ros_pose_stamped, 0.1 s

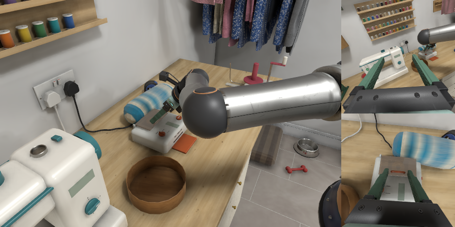R 368 -622 89, 45 -45 -77, -71 -70 -1, 54. L 395 -1 361, 45 -89 -7, -88 -43 -18, 80. Camera 482 57 580, -19 -80 -57, -97 25 -3
right_pose: {position: {x: 0.3678, y: -0.6224, z: 0.0892}, orientation: {x: 0.867, y: -0.364, z: 0.314, w: 0.129}}
right_gripper: {position: 0.0540}
left_pose: {position: {x: 0.3952, y: -0.0008, z: 0.3608}, orientation: {x: 0.585, y: -0.439, z: 0.611, w: 0.302}}
left_gripper: {position: 0.0800}

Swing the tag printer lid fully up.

right_pose: {position: {x: 0.3718, y: -0.6273, z: 0.0822}, orientation: {x: 0.867, y: -0.364, z: 0.315, w: 0.129}}
left_pose: {position: {x: 0.3952, y: -0.0007, z: 0.3608}, orientation: {x: 0.585, y: -0.439, z: 0.611, w: 0.302}}
